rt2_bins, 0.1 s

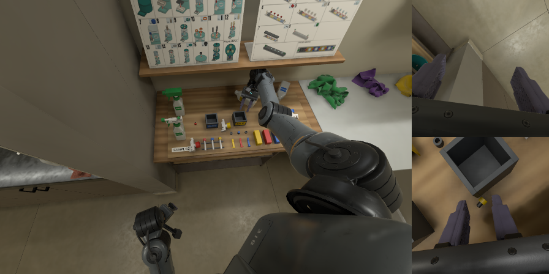R 376 -628 910, -15 48 -86, 95 30 0, 34. L 310 91 938, 0 0 -100, 0 100 0, 94. Base. Head -50 65. Camera 199 -47 1675, 28 -33 -90, -77 -64 0

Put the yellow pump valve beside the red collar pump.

0 128 128 126 122 126 128 163 128 128 128 128 128 128 0 128 128 128 128 128
